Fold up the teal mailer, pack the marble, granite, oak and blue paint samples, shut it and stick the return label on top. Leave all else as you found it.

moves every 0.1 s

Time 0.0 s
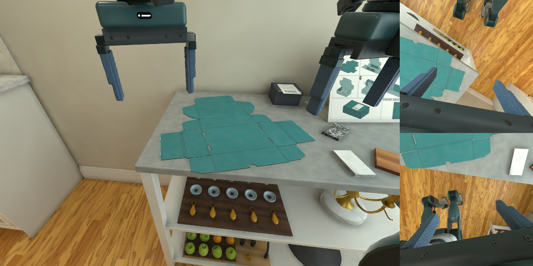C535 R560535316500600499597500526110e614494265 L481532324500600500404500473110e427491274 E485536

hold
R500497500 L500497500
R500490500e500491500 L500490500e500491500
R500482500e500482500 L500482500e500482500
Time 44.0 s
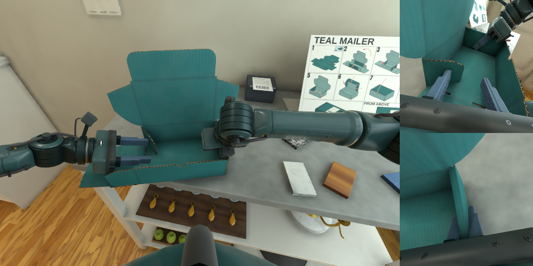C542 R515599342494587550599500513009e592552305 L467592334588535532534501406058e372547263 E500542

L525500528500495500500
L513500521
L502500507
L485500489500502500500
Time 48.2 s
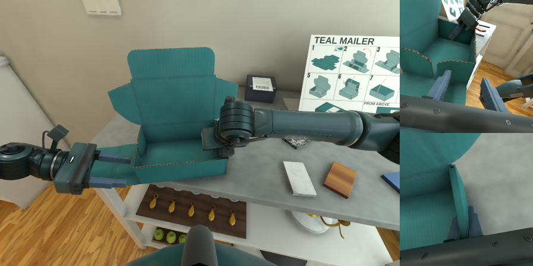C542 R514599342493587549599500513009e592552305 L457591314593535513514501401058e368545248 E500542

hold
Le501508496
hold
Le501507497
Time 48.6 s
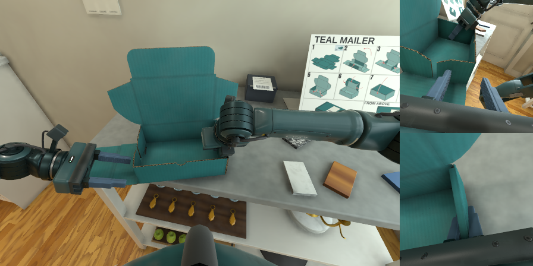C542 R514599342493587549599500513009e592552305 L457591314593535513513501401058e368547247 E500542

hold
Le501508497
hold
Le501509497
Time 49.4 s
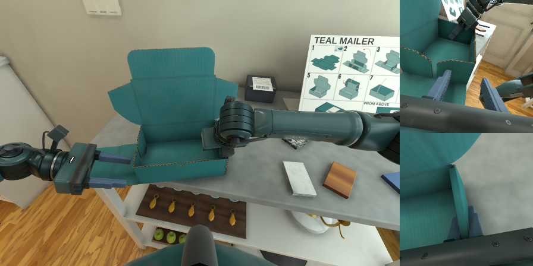C542 R514599342494587549599500513009e592552305 L457591314593535513513501401058e368554245 E500542

L499500500e502513495
L499500500500500499500e502514494
Le503514496
Le504517495
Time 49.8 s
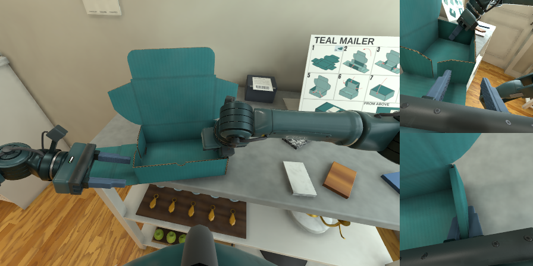C542 R514599342494587549599500513009e592552305 L457591314593534512513501401058e369559243 E500542

L500501500e505520494
L499499501501500501460e506522494
R501501501500500502500 L489489510510503507460e505514501
R501500501500500504500 L477478520521507514460e502501510
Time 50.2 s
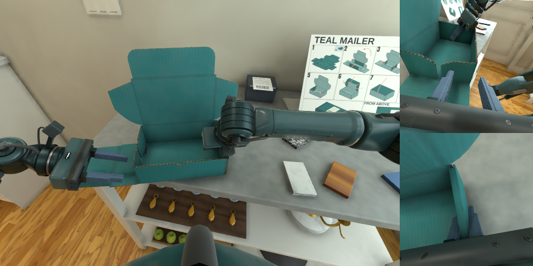C542 R515599342492587549599502513009e593552304 L454588317591539513510511401044e372567241 E500542

R500500505500501505500 L470471527527510519460
R499500510500500505500 L470470528528511520461
R499500514 L470475525528510520500
R499500514 L470481521529510519500
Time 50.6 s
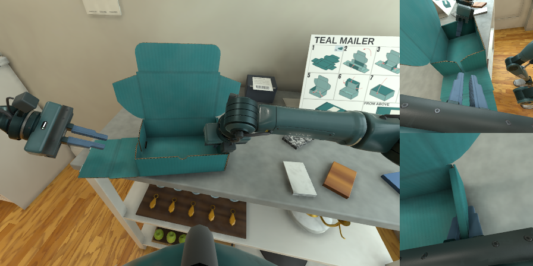C542 R514599346488587548599507513009e594553303 L441577327580557520487549414008e371564248 E500542

R498500513501500501500 L470488517529510519500
R498500513 L470494514528510519500
R499500511501500503500 L470496512528510519500
R499500509500500505500 L470496512528510519500
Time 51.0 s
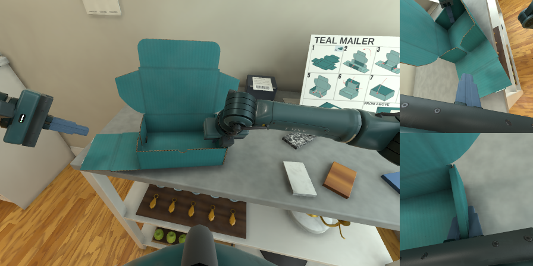C542 R514599351486586548599509513009e593553304 L428574333567566534459571443000e370559246 E500542

R500501505500500506500 L471494512528510520500
R500501502500500506500 L471496512528510520500
R501501500500500506500 L472508511526509518500
R500501500500500506500 L473525509523508515500
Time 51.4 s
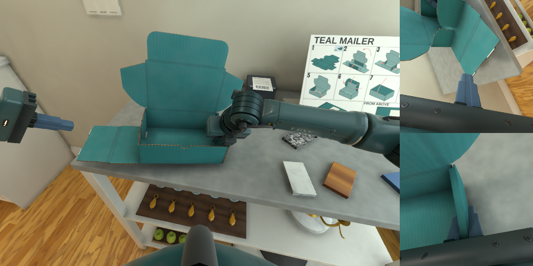C542 R514599352479585547598518512009e596554302 L416575338555566551433572479000e368556240 E500542

R500501500 L479540506517505507500
L488546504511503499500
L505541504506501494500
L521530504503500493500
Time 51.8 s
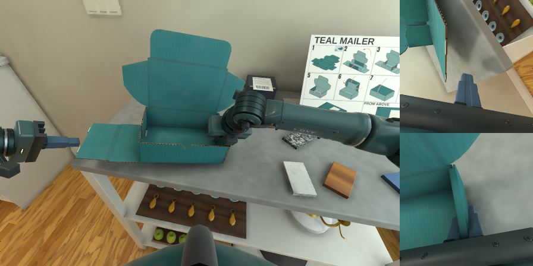C542 R514599352477585547597519512009e597554302 L415592340558557558434575492000e374574234 E500542

L533516504501500495500
L536506505
L525501503
L510500501
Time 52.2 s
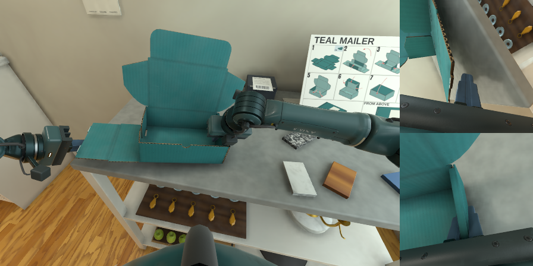C542 R514599352477585547597519512009e597554302 L426595341560555559436577493000e376577237 E500542

hold
hold
R500501500501500498500 L510493501499500502540
R499501500502500495500 L519485503499500504540
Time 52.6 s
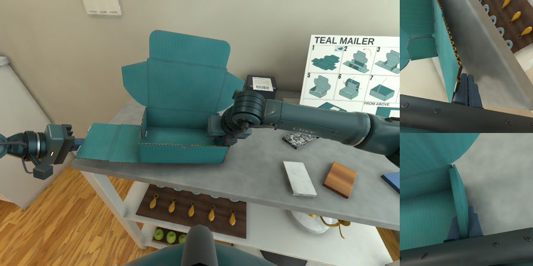C542 R514599352479586547598517512009e597554302 L429593341559556558435576492005e376577238 E500542

R499501500502500493500 L525479504499500505540
R499501500502500493500 L526480503499500505540
R499501500501501493500 L529483503500500504540
R498501500501500494500 L533486504500500502500
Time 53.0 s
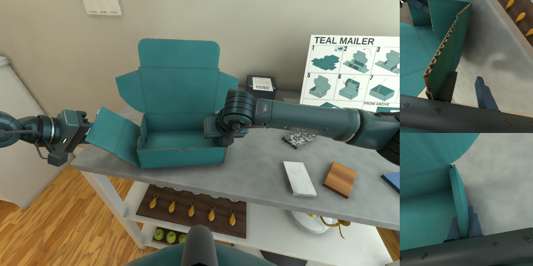C542 R514599352488586549599507513009e593552304 L439585343555561558430571491041e375573247 E500542

R498501500501500494500 L535490505500500501500
R499501500501501494500 L535494505
R500501500501500495500 L533499504
R499500500501500497500 L529503503500500501500
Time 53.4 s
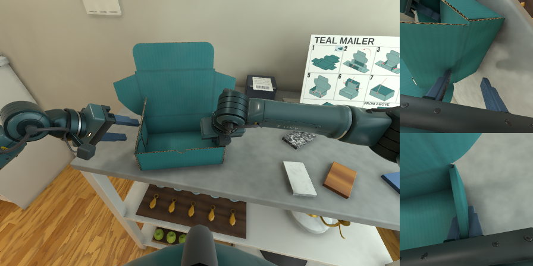C542 R514599352493587549599501512009e590551306 L453584345554561558430570491058e380578257 E500542

R499500500 L526506503500500502500e517515518
L526508502499501504500
L519511501498501510500
L511511501497501517500
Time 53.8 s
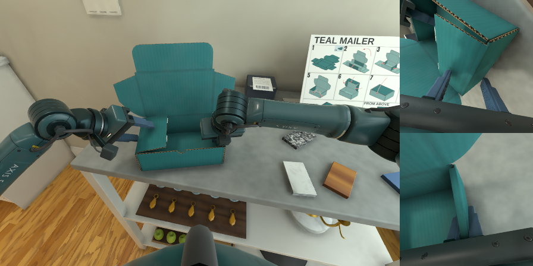C542 R514599352494587549599500512009e589551306 L461586346547567557423563490058e387583265 E500542

R498500500 L505511500497501521500
L503511500497500523500
L502511500497500522500
L502510500497500520500
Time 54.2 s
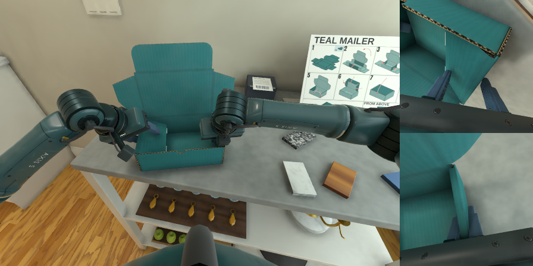C542 R513599352494587549599500512009e589551306 L462590346524580554407536489058e392580277 E500542

L501507500498500513500
L500504500499500506500
hold
hold
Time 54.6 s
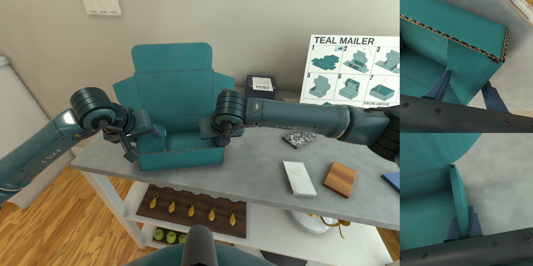C542 R513599352494587549599500512009e589551306 L462591346517583554405528488058e395579281 E500542

L498505500498500507460
L496509500497500515460
L495510500497500519460
L494509499498500519460e509486517
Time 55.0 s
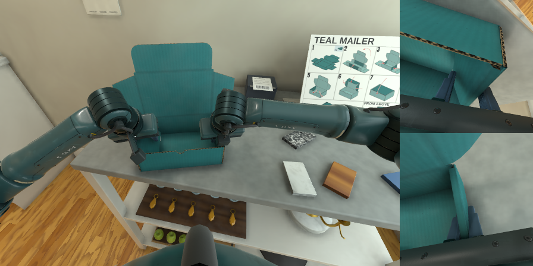C542 R513599352494587549599500512009e589551306 L461594346500586551401507487036e399577286 E500542

L494506499498500516460e505481516
L496504499498501513500e503481513
L498503499498500508500e501486509
L498505500498499505500
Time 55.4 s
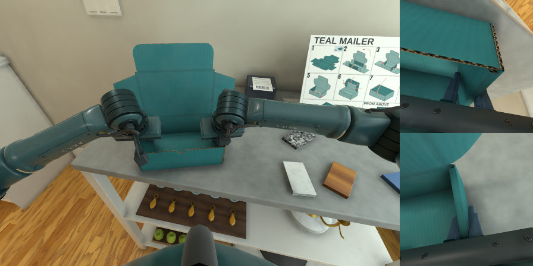C542 R513599352493587548599501513009e590551306 L460594346491586551401496488025e399570291 E500542

L497505500499499499500e493491499
L496504500499499494500
L496502499500499491500
L498502499500500491500
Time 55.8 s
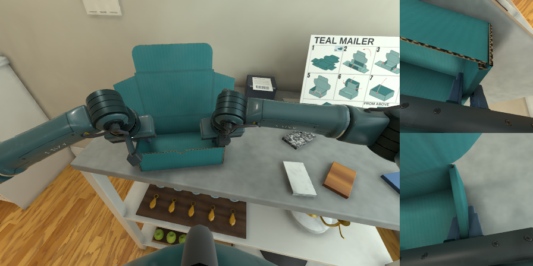C542 R513599352494587548599500512009e589551306 L458594346501586552401509488012e393568287 E500542

L499503500500500493500
hold
L500503500499500502500
L500503500498500507500
